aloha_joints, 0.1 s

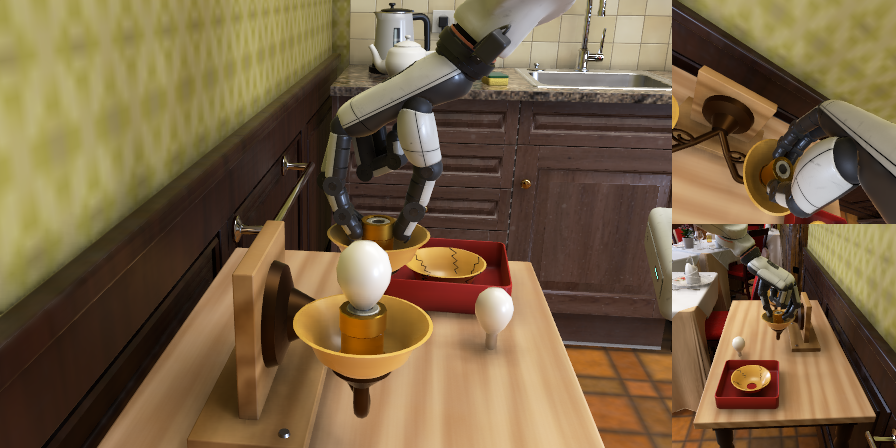R joints -50 14 104 -54 50 62, 521 409 161, 0 1 -100, 100 2 0, 30, tips 22 40 176, 34 91 178, 8 92 178, -14 61 80, -31 59 72. Torso joints 456. Camera 332 1119 413, 30 -90 -33, -95 -32 1
[-0.865, 0.240, 1.821, -0.950, 0.876, 1.078, 0.22, 0.022, 0.040, 0.176, 0.034, 0.091, 0.178, 0.008, 0.092, 0.178, -0.014, 0.061, 0.080, -0.031, 0.059, 0.072, 0.456]

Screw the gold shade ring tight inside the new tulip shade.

[-0.927, 0.357, 1.658, -1.082, 1.260, 1.307, 0.11, 0.023, 0.061, 0.170, 0.033, 0.081, 0.175, 0.008, 0.080, 0.174, -0.015, 0.061, 0.080, -0.030, 0.059, 0.072, 0.457]
